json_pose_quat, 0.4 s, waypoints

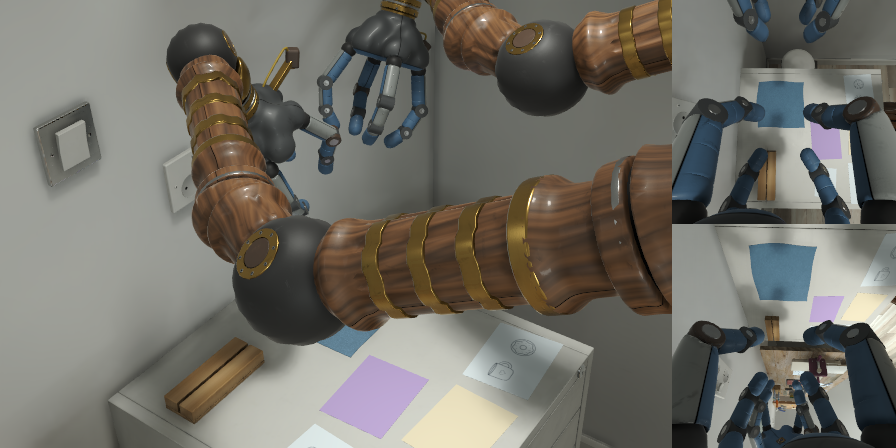R 821 -255 1076, 2 51 -86, -72 60 34, 74, tips 0 -47 179, 47 0 179, 0 46 179, -46 0 179. L 821 -84 1077, 1 -51 -86, -70 -61 36, 74, tips 0 47 179, 46 0 179, 0 -47 179, -47 0 179. Camera 67 759 1775, 52 -64 -57, -80 -60 -5
{"right": {"position": [0.821, -0.255, 1.076], "rotation": [0.115, -0.377, 0.887, 0.239], "gripper": 0.074, "thumb": [0.000, -0.047, 0.179], "index": [0.047, 0.000, 0.179], "middle": [0.000, 0.046, 0.179], "ring": [-0.046, 0.000, 0.179]}, "left": {"position": [0.821, -0.084, 1.077], "rotation": [0.245, 0.892, -0.365, 0.104], "gripper": 0.074, "thumb": [0.000, 0.047, 0.179], "index": [0.046, 0.000, 0.179], "middle": [0.000, -0.047, 0.179], "ring": [-0.047, 0.000, 0.179]}}

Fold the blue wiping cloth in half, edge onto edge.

{"right": {"position": [0.821, -0.255, 0.980], "rotation": [0.116, -0.377, 0.887, 0.238], "index": [0.046, 0.000, 0.179], "ring": [-0.047, 0.000, 0.179]}, "left": {"position": [0.821, -0.084, 0.980], "gripper": 0.073, "index": [0.047, 0.000, 0.179], "middle": [0.000, -0.046, 0.179], "ring": [-0.046, 0.000, 0.179]}}
